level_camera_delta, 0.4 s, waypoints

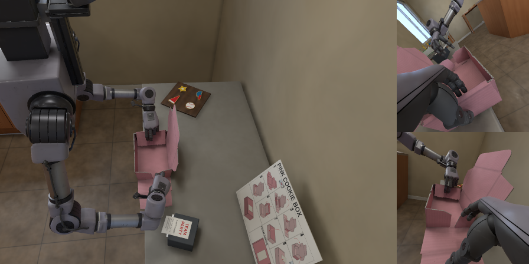R -108 1168 653, -26 91 34, 33 -25 91, 90, tips 15 -6 125, 25 99 126, 5 99 126, -11 40 66, -27 38 60. L -169 1194 973, 2 99 -10, -20 11 97, 38, tips 15 -20 124, 23 -73 125, 5 -73 125, -11 -40 67, -27 -38 59. Base. Camera 1252, 6 76 65, 100 -8 0

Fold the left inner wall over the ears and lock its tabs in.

R495486507519517525506t500493499i501506499m500506500r500500500l500500501 L500501500500500500499t500500500i500501500m500501500r500500500l500500500 B500500500
